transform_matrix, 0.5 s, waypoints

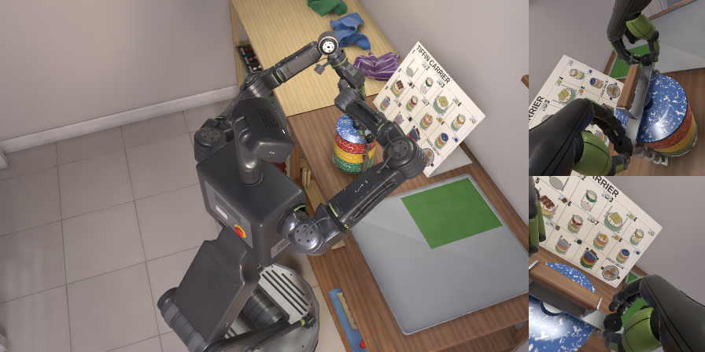R 497 -49 1040, -1 0 -100, 86 -50 -1, 26, tips 15 27 124, 24 66 124, 6 69 125, -10 40 62, -22 40 56. L 573 112 1042, 0 0 -100, -31 95 0, 20, tips 15 -29 124, 24 -66 125, 6 -63 125, -10 -42 58, -21 -41 53. Base. Camera -470 -662 2286, 38 47 -80, 74 -67 -4
right matrix: 0.503 0.864 -0.014 0.497 0.864 -0.503 0.000 -0.049 -0.006 -0.012 -1.000 1.040; gripper: 0.026; thumb: 0.015 0.027 0.124; index: 0.024 0.066 0.124; middle: 0.006 0.069 0.125; ring: -0.010 0.040 0.062; little: -0.022 0.040 0.056
left matrix: -0.952 -0.306 0.002 0.573 -0.306 0.952 0.002 0.112 -0.003 0.001 -1.000 1.042; gripper: 0.020; thumb: 0.015 -0.029 0.124; index: 0.024 -0.066 0.125; middle: 0.006 -0.063 0.125; ring: -0.010 -0.042 0.058; little: -0.021 -0.041 0.053
base: 0.000 0.000 0.000

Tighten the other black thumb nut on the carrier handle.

right matrix: -0.195 0.981 -0.010 0.498 0.981 0.195 0.000 -0.050 0.002 -0.010 -1.000 1.040; gripper: 0.021; thumb: 0.015 0.032 0.123; index: 0.024 0.065 0.124; middle: 0.006 0.066 0.124; ring: -0.010 0.040 0.066; little: -0.021 0.039 0.059
left matrix: -0.952 -0.306 0.001 0.573 -0.306 0.952 0.002 0.111 -0.002 0.001 -1.000 1.042; gripper: 0.005; thumb: 0.016 -0.038 0.122; index: 0.023 -0.059 0.123; middle: 0.006 -0.058 0.124; ring: -0.011 -0.043 0.058
